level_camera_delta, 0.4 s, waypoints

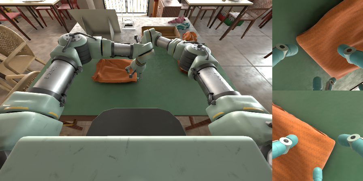R -21 484 620, -42 84 34, 90 43 5, 75, tips 0 -46 147, 40 23 147, -39 22 147. L -9 485 449, -21 93 31, -98 -21 -5, 75, tips 0 46 146, 39 -23 147, -39 -23 147. Base. Head 0 58. Camera 1364, 0 85 53, 100 0 0

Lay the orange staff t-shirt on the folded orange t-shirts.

R520533500500500500501t500500500i500500500m500500500 L511537505500500500501t500500500i500500500m500500500 B500500500 E499499
